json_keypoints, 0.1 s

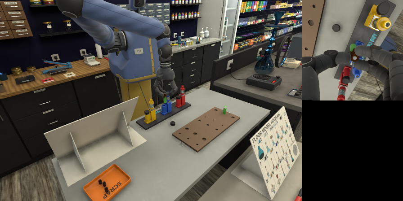R 593 -78 179, -1 0 -100, -85 -53 1, 6, tips 0 -15 158, 15 13 160, -15 14 160. Base. Camera 1379 -538 640, -80 37 -48, 44 89 -5
{"arm": {"points": [594.5, -78.4, 298.8, 604.3, -71.6, 178.7, 582.3, -85.3, 178.9], "thumb": [0.0, -14.9, 158.0], "index": [15.2, 13.1, 160.0], "middle": [-15.2, 13.8, 159.6]}, "base": [0.0, 0.0, 0.000]}

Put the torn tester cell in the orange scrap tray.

{"arm": {"points": [643.8, -95.8, 297.2, 651.1, -90.7, 177.1, 634.1, -101.3, 177.3], "thumb": [0.0, -12.7, 156.8], "index": [15.2, 11.0, 159.2], "middle": [-15.2, 11.8, 158.5]}, "base": [0.2, 0.0, 0.000]}
